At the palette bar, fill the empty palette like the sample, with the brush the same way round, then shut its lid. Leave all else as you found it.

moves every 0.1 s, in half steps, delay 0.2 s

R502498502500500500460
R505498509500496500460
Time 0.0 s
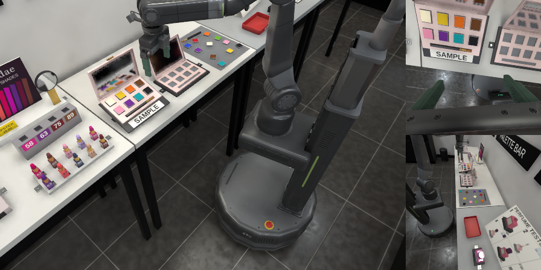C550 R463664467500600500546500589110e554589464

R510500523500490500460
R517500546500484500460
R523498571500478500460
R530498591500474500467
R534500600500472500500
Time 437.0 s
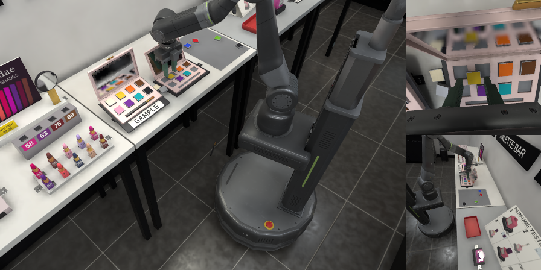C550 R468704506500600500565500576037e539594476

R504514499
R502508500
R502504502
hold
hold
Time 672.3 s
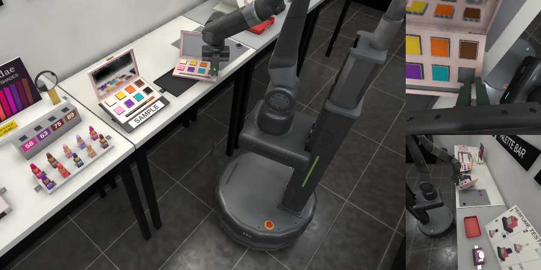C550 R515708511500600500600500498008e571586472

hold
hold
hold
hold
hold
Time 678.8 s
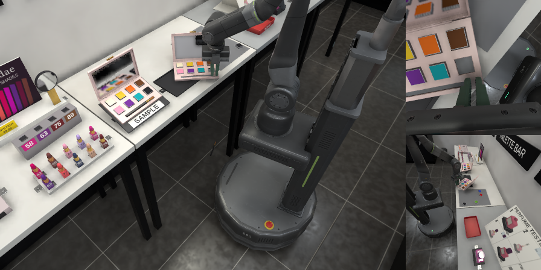C550 R515708511500600500600500498008e571586471

hold
R500502500
hold
R500502500
R500500500
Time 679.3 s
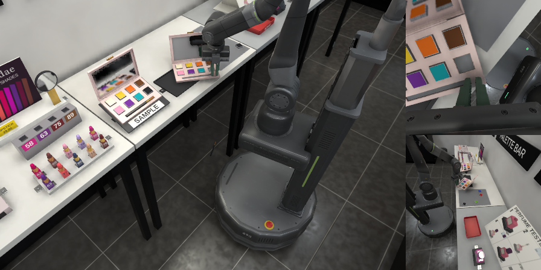C550 R515708511500600500600500498008e571586471

hold
hold
R500500500
hold
hold
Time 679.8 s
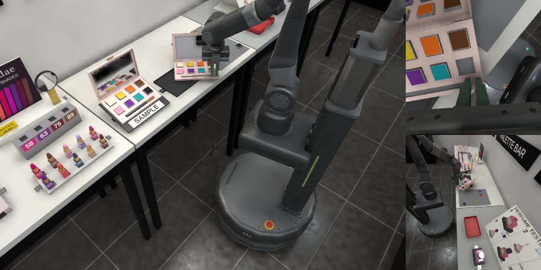C550 R515707511500600500600500498008e571586471

hold
hold
hold
hold
hold
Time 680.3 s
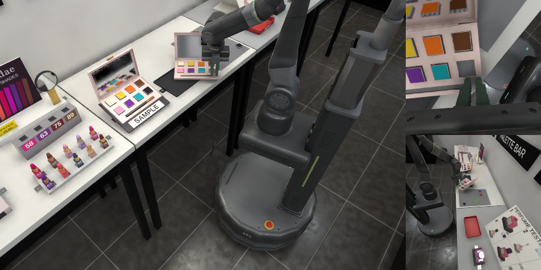C550 R515708511500600500600500498008e571586471

R500488500500500500540
R500476500500494500540
R500478498500466500540
R498490498500434500540
R496498499500420500500
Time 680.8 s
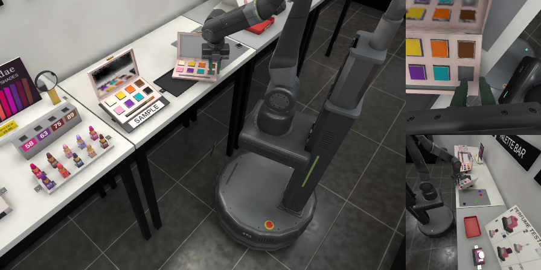C550 R515704511500600500600500503031e573586471

R496500499500416500500
R496500499500416500500
R496500499500416500500
R496500499500418500500
R495500497500418500500
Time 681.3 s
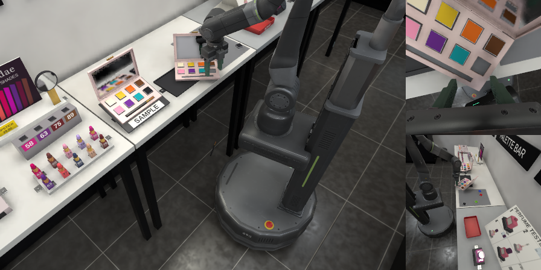C550 R514704510500600500566500575061e573586471

R495504497500416500500
R496510499500422500500
R498518500500450500500
R498524500500482500469
R500518500
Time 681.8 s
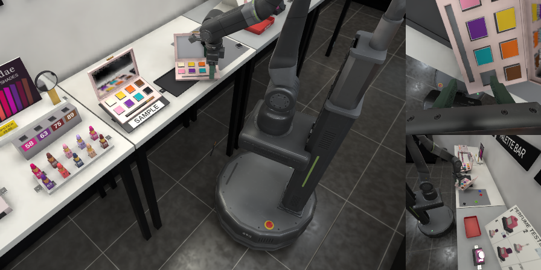C550 R513706510500600500505500600061e570586471

hold
R502504500
R500500500500500500523
R500500500
hold
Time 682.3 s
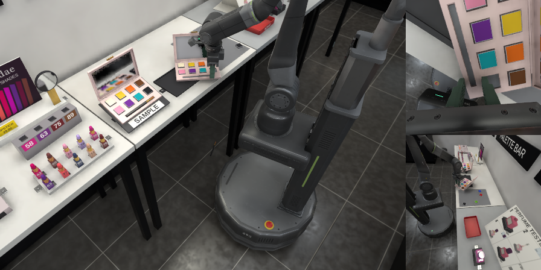C550 R513708510500600500504500600030e569586472

hold
hold
hold
hold
hold
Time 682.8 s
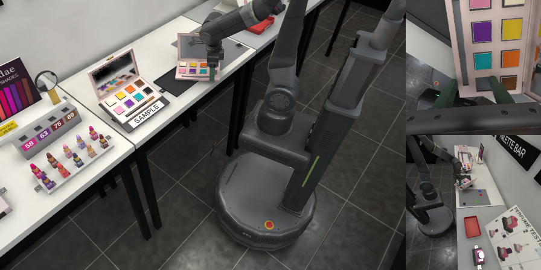C550 R513708510500600500504500600060e569586472

hold
hold
hold
hold
hold
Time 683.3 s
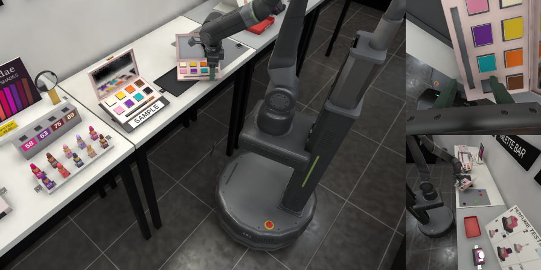C550 R513708510500600500504500600060e569586472

hold
hold
hold
hold
hold
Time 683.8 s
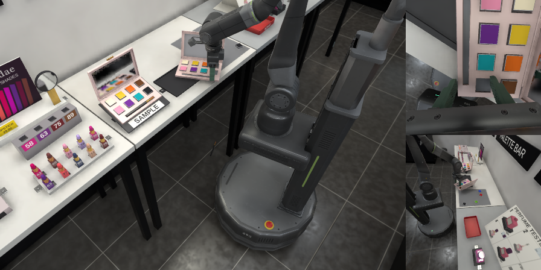C550 R513708510500600500504500600060e569586472

hold
hold
hold
hold
hold
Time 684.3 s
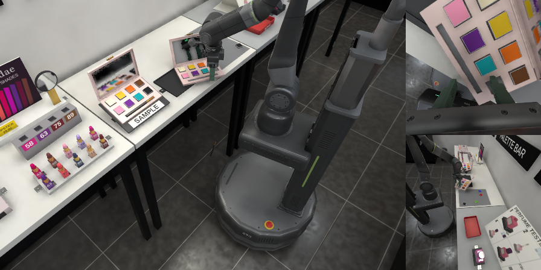C550 R513708510500600500504500600060e569586472

hold
hold
hold
hold
hold
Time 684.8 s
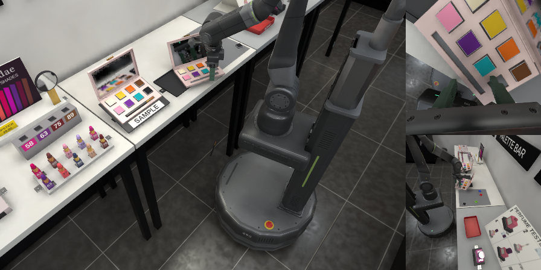C550 R513708510500600500504500600060e569586472

hold
hold
hold
hold
hold
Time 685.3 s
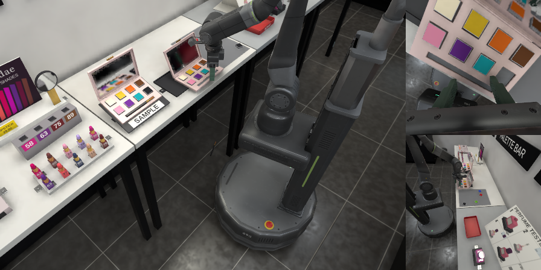C550 R513708510500600500504500600060e569586472

hold
hold
hold
hold
hold
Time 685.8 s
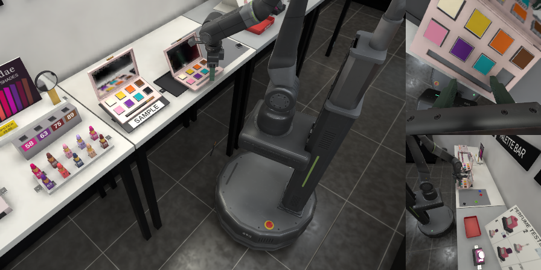C550 R513708510500600500504500600060e569586472

hold
hold
hold
hold
hold
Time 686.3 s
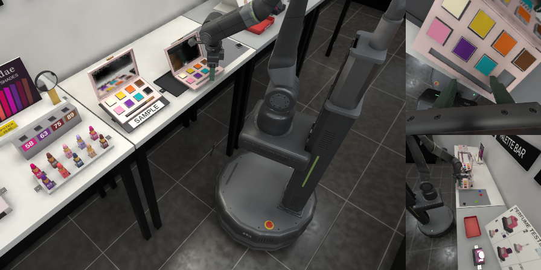C550 R513708510500600500504500600060e569586472

hold
hold
hold
hold
hold
